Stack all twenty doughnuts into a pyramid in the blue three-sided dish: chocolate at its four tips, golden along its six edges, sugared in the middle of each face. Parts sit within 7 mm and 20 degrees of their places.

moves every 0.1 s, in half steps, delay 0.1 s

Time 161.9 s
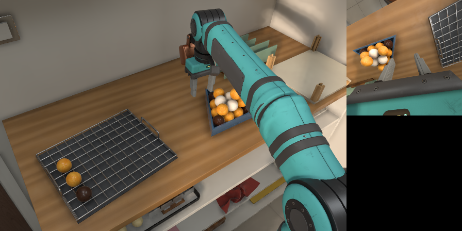C544 R521653435501600500410501456052

R379512421
R379516421
R379516421
R379520421
R380522423
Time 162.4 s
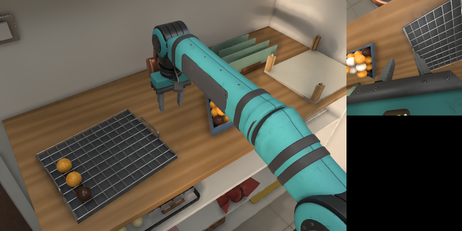C544 R496656419501600501410501456052

R380526423
R380526423
R382528422
R382530422
R383534424
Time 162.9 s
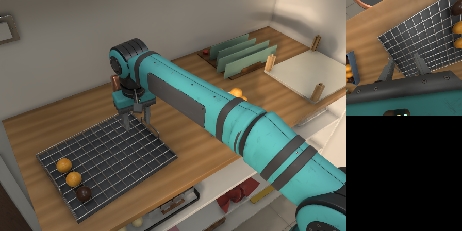C544 R471661403501600501410501456052

R383536424
R384540426
R386540425
R386546427
R390546429
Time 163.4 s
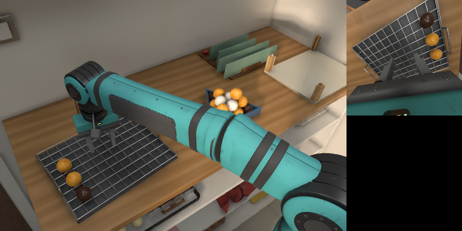C544 R447669388501600501410501456052

R406546439
R425540452
R455532470
R475522484
R492512493
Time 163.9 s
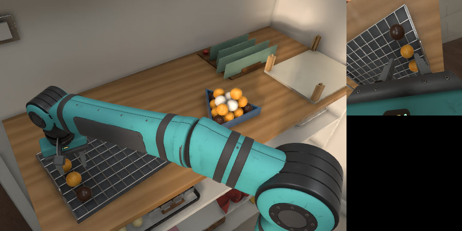C544 R430678377501600501410501456052

hold
hold
hold
hold
R503502501
R503520501
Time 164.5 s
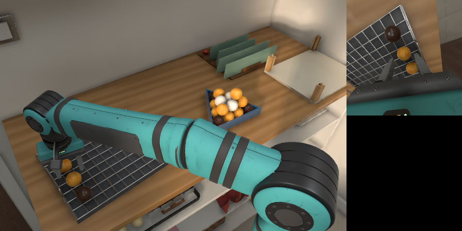C544 R429679377500600500410500456052

R505540502500498500500
R505552502
R504552500
R502536499
R502524499
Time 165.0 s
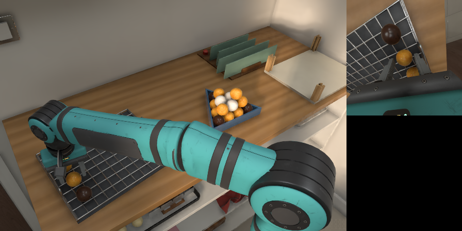C544 R429689377501600500411501455052

hold
R504502500501500502490
hold
hold
hold
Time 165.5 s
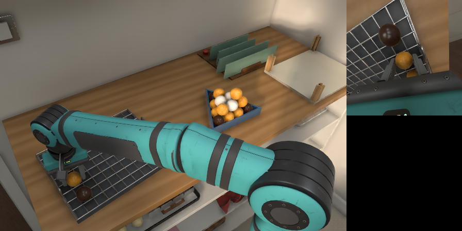C544 R430690377500600500411500455043

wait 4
R504494500
R513480507497502499500
R528462519
R555448539
R580442557
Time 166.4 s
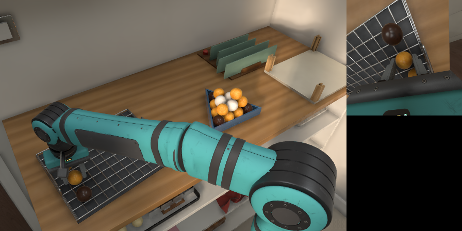C544 R432687379500600499410500456043

R600444569
R608448576
R612456579
R613458581
R616462581
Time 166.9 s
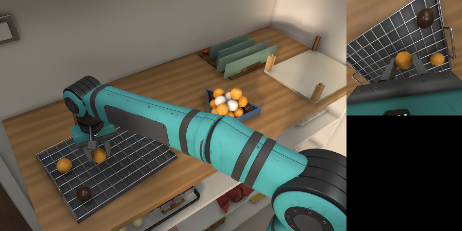C544 R452677394500600499410499456043

R616464581
R616466581
R616468581
R616468583
R616470583
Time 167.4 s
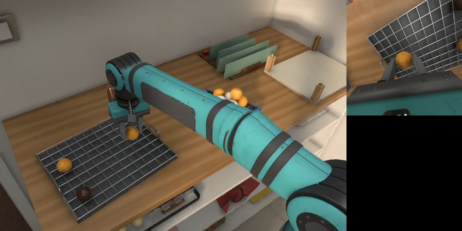C544 R476670411500600499410499456043

R618470582
R616474583
R616474583
R616476583
R616476583
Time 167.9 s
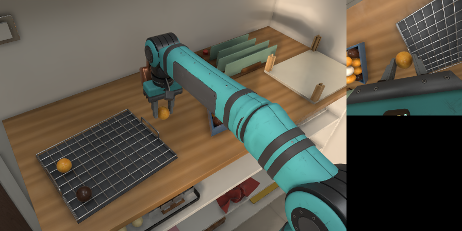C544 R500664428499600499410499456043

R616478583
R616478583
R618482582
R618482582
R618486582
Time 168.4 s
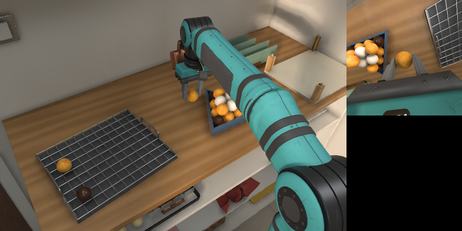C544 R524660445499600499410499456043

R616488583
R613492581
R598498570
R579504555
R551508536
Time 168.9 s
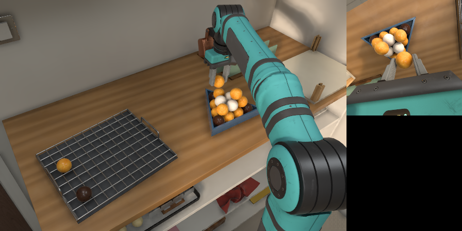C544 R546659462499600499410499456043

R528510519
hold
R503502501
hold
hold
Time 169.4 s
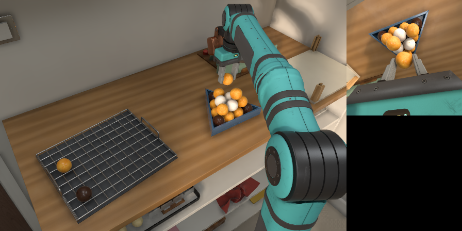C544 R552660466500600499410500456043

hold
R498502496
R498518496503500501500
R498536496
R498550496
R496552497
R498546496
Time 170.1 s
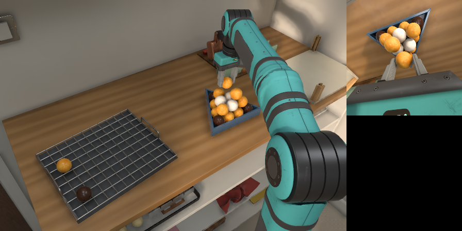C544 R552667466500600500410500456043

R498532496
R500518496
R499508498
hold
R499498498502500499510
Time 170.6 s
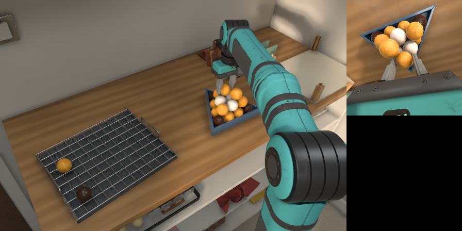C544 R551673466500600500410500456043

hold
hold
hold
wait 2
R498494496
R494474494498500501500
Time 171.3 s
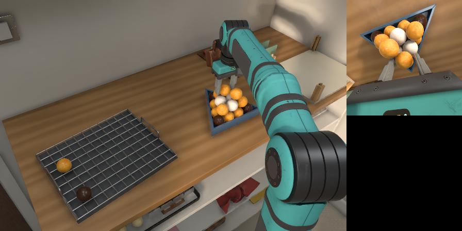C544 R551673466500600501410500456053

R487450489498502501500
R465424478498506501500
R443412465500510500500
R417420449500516500500
R397436439500518500500
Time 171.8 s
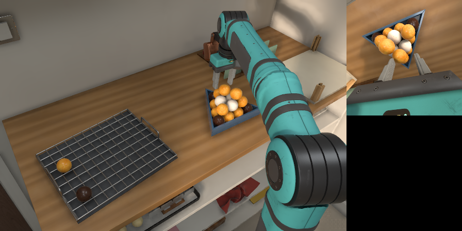C544 R545661462500600500409500459053

R387456431500522500500
R381470429500522500500
R380482428498522501500
R378490427498522501500
R378498427499524503500
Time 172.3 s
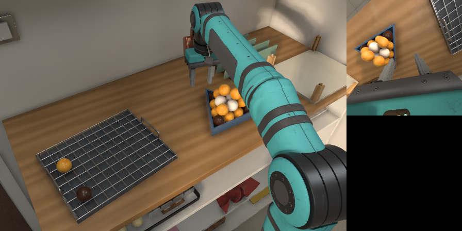C544 R522653448500600500404500473053

R378502427501524502500
R378506427501524502500
R378510427498522501500
R378516429498522501500
R378518429499522503500
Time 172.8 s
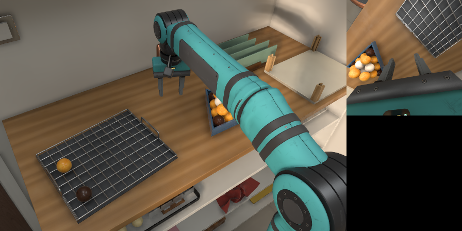C544 R496654434501600500401501490053

R378520429499524503500
R378522429499524503500
R378526429498524501500
R379528430500522500500
R381530429501522502500
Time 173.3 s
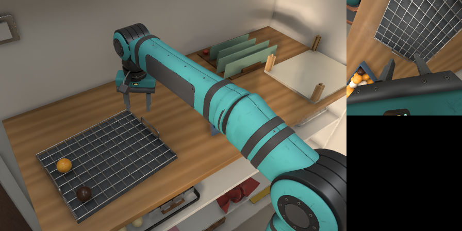C544 R471659419500600500400500507053

R381532429499522503500
R381534429499522503500
R382536431498522501500
R382538431498522501500
R385540432499522503500
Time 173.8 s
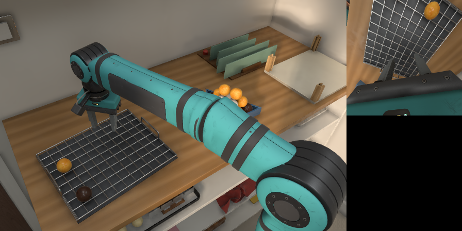C544 R446666405501600500403500522053

R386544434499522503500
R391546435499522503500
R406546446498518501500
R427540457498514501500
R455532474
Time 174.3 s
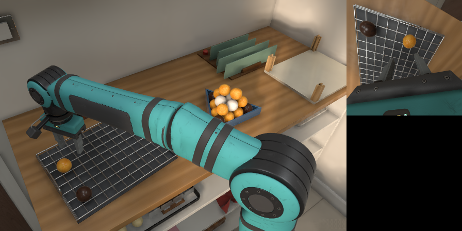C544 R423675392500600500407500537053

R478520484501506502500
R492512493
hold
hold
hold
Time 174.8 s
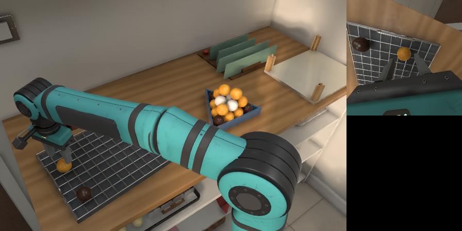C544 R419679389500600500408500540053

hold
R503502501
R505520502
R505540502
R505550502
R503548501
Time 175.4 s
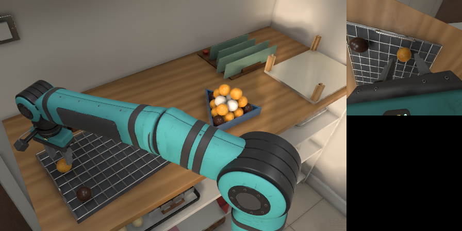C544 R419683390500600500408500540053

R503536501
R502522499500500500500
R504510498
R504502498500500500489
hold
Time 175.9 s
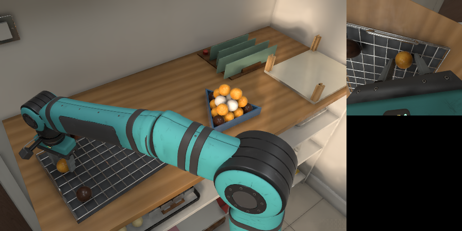C544 R419690390500600500408500540053

hold
hold
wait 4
R504492500
R514478506
R530462514
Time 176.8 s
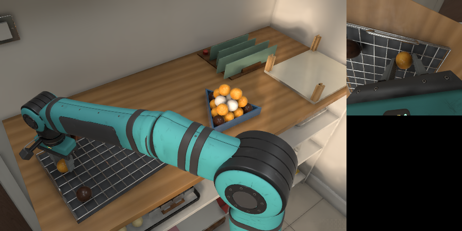C544 R419690390500600500408500540042

R560450527
R587444540
R609446551
R618448555
R621454558
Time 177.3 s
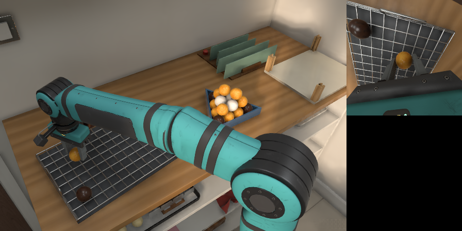C544 R431681396500600500408500540042

R624458559
R627462560
R627464560
R627466560
R625468561
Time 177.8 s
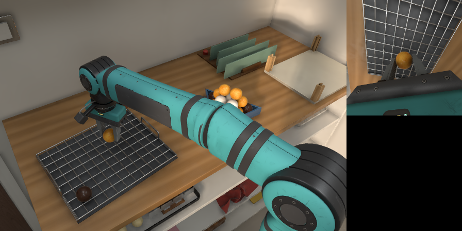C544 R459672409499600500408499540042

R627468560
R627470560
R627472560
R627474560
R628474561
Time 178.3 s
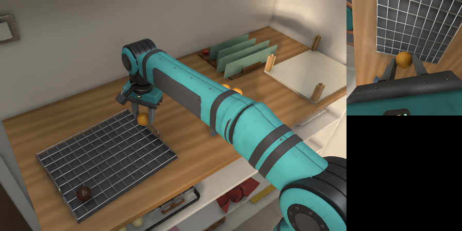C544 R485666422499600499408499540042

R628476561
R628476561
R627478560
R628478561
R628480561
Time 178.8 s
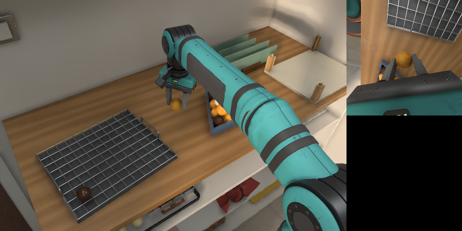C544 R511661435499600499408499540042

R628482561
R628484561
R628488561
R624494559
R608498549
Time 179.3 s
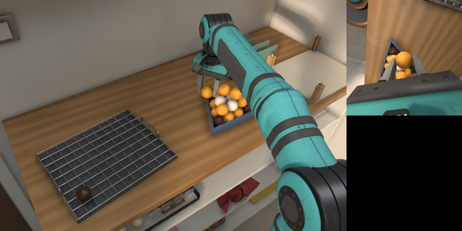C544 R537658448499600500408499540042

R584504539
R554508526
R530510514
R514506504
R504502500
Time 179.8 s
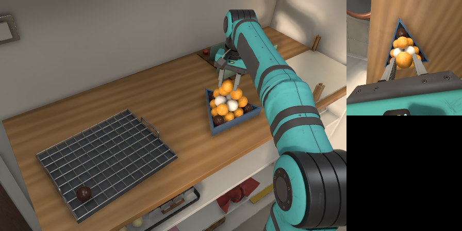C544 R552660454499600500408500540042

hold
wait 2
R499502498
R498518496
R498538496
R497552495
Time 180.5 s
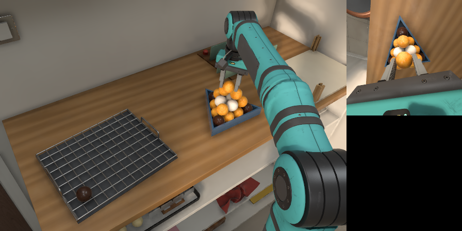C544 R552662455500600500408500540042

R498554496
R498544496
R499532498
R499518498
R499510498
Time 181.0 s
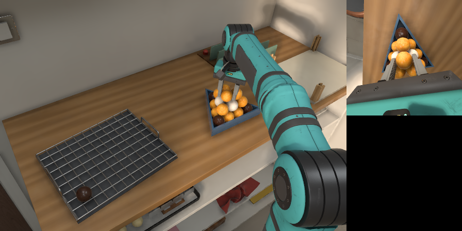C544 R552672454500600500408500540042

hold
R498500496499500498511
hold
hold
R501496497
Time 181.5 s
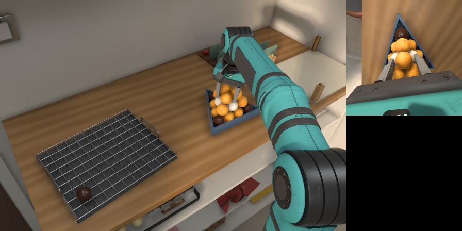C544 R551673454500600499408501540053

hold
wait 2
R498494496
R494476494503500501500
R484456486
R460440467
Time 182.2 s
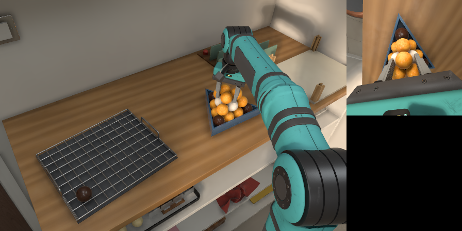C544 R551671454500600500408500540053

R433436445
R412444427
R400458417
R395474413
R392484412
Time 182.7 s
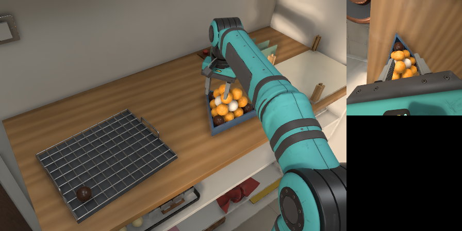C544 R536660442501600501408500540053

R391492410
R391498410
R391502410
R391506410499500503500
R391508410
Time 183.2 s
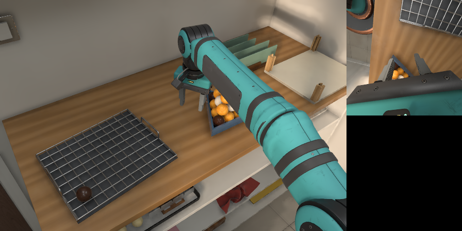C544 R513659424501600501408501540053

R393510409
R393512409
R391514410
R391516410
R392520412
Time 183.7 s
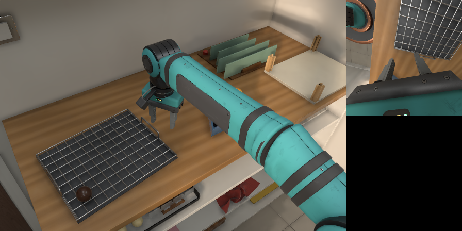C544 R491662406500600501408500540053

R394522411
R394524411
R394524411
R394526411
R393528414
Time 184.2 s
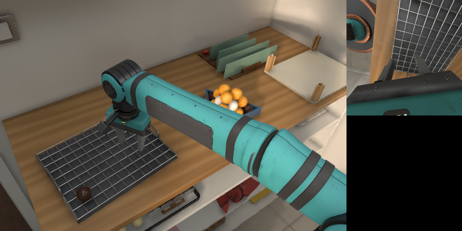C544 R469667388500600501408500540053

R393532414
R396536415
R402538418
R418538430
R437534445
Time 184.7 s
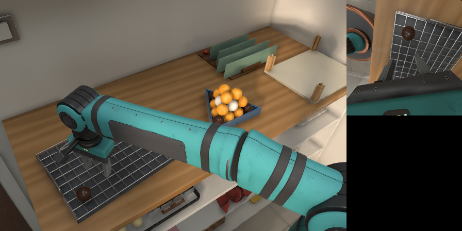C544 R447674371500600501408500540053

R459528465
R478520480
hold
hold
R502500499
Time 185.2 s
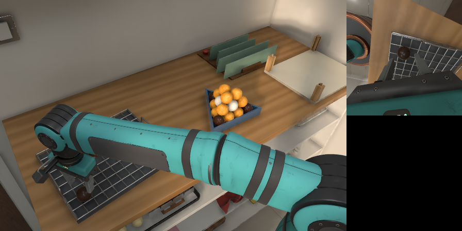C544 R440679365500600501408500540053

hold
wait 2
R502502499
R503520501
R504540503
R505554502
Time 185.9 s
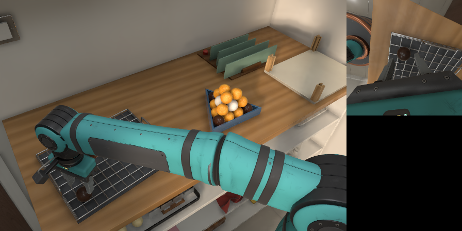C544 R440680365500600501408500540053

R504552500
R504538498
R502522499
hold
R502502499500500500489
